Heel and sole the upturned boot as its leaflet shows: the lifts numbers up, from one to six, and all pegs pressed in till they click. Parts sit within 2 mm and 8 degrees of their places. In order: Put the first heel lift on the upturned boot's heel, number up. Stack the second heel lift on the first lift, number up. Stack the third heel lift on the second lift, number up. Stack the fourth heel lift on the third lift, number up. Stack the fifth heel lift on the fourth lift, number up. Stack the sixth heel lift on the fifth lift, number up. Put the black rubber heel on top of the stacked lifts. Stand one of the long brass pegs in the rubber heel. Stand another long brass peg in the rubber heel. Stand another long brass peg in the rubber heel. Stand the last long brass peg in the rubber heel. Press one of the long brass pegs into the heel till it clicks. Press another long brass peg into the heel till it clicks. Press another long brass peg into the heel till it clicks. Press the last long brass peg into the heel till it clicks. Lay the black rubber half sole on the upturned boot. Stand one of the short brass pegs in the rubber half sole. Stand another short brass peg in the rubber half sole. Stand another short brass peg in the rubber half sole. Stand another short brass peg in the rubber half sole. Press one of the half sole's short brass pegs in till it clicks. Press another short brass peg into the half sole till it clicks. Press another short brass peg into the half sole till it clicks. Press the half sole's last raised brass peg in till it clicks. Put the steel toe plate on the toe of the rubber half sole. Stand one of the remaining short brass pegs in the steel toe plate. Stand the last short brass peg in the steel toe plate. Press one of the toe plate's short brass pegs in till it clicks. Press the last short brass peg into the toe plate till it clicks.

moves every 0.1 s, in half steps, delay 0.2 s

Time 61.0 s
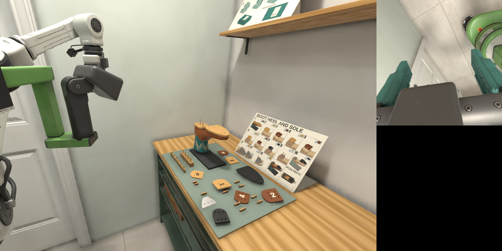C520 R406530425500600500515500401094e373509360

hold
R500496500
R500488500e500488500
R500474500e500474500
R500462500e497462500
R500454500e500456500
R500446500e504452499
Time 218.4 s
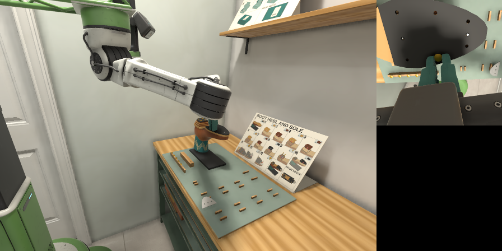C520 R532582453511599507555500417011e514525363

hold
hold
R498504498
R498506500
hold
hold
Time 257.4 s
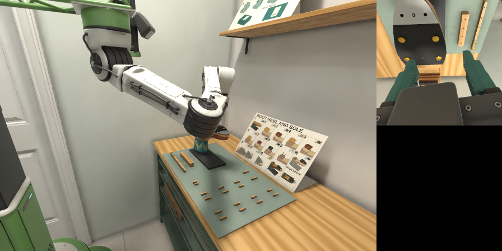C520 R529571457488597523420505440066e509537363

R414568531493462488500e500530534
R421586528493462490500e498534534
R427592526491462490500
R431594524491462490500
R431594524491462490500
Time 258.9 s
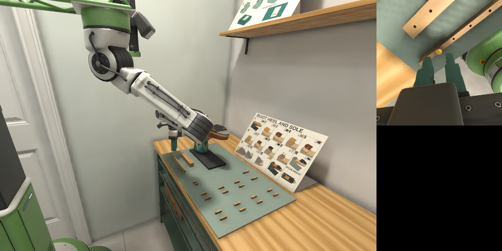C520 R479623474500600500494500400021e508557394

R500516500
R498534500
R498540500
R500534500
R500526500
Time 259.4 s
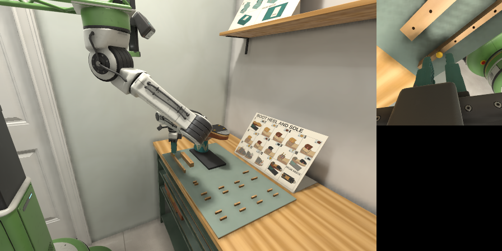C520 R479628474500600500495500400021e507559394

R498520498
R500512498
R500506500500500500486
hold
hold
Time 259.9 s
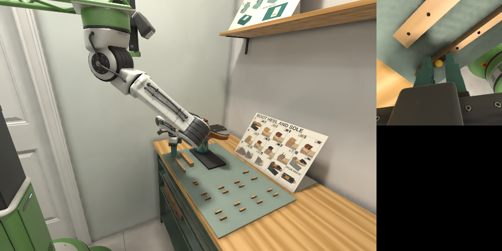C520 R479634474500600500495500400021e505561394

hold
hold
hold
R500496500500500500495
R502476500e510488501
R508452498e518478497
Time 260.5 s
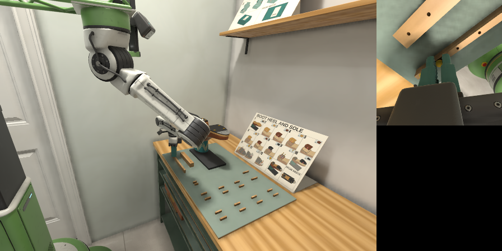C520 R479634474500600500495500400011e505561394

R529430488e525464485
R549416481e529452472
R565408476e530442466
R569406476e530438464
R569406474e526436465
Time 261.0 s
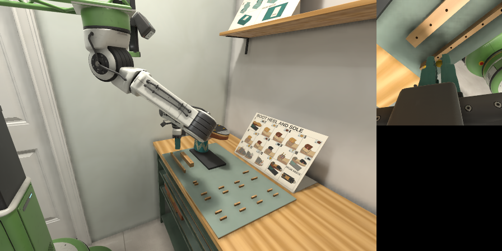C520 R486618472500600501495501400011e510554391

R569406474e522436469
R571406476e520434467
R571406476
R571406474
R575410474
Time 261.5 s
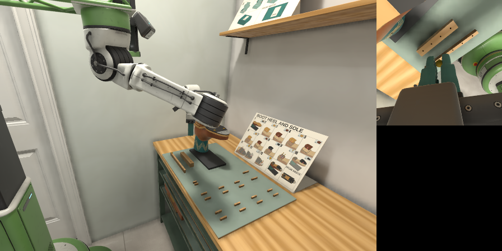C520 R505593465500600500495500400011e516537381

R586424469
R594442467e502452472
R604468464e498464472
R608488462e497478478
R600502464e497488486
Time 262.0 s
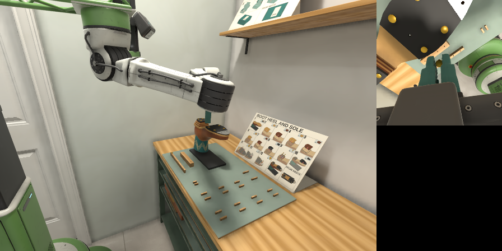C520 R527573457500600500495500400011e518522372

R584508469
R555516481
R528522490
R508516498
hold
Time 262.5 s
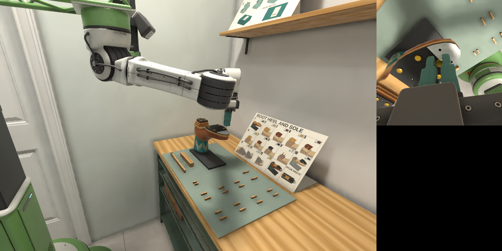C520 R548575450499600500495500400011e518519369

R500500500
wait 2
R498504500498500500500
R498508500
R498512500498500500500
R500512498498500500500
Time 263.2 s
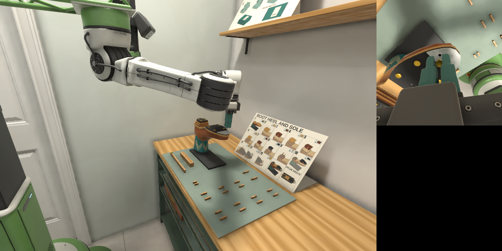C520 R549577450500600500495500400011e518521370

R500512498
R500510500498500500500
R500510500
R500508500500500500510
R500504500500500500507
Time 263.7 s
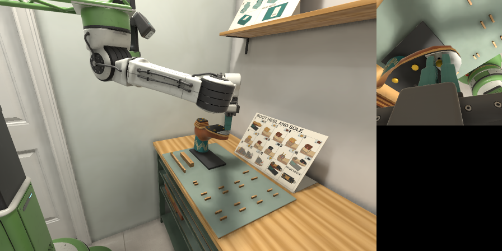C520 R549580450500600498495498400011e518522370

hold
hold
hold
hold
hold
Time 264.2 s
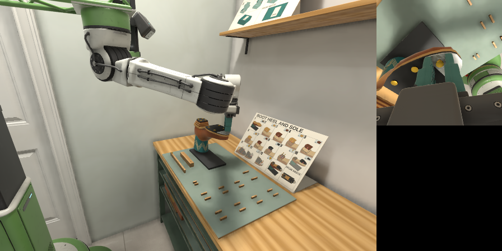C520 R549581450500600497495497400018e518523371

hold
R498476500
R492454502500500500503
R473454512500496500500e504474496
R445468523500490500500e504482502
R416482537500486500500e507490514
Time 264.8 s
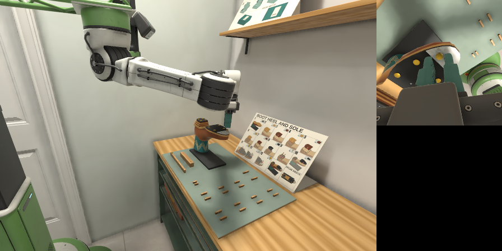C520 R548575450500600498495498400018e518521371

R396492546502484500500
R389508550502482500500
R390526548500480502500
R400548546500480502500
R408568541500482502500
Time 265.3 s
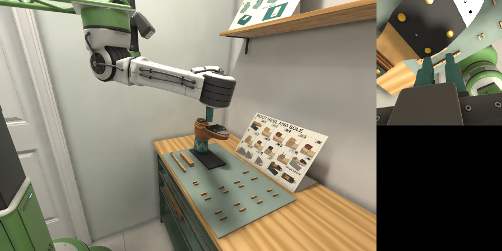C520 R523573461501600499509499400021e520520375

R416582537502482500500e496550542
R422588534502482500500
R424588534502482500500
R424590534500482500500
R424590532500482500500
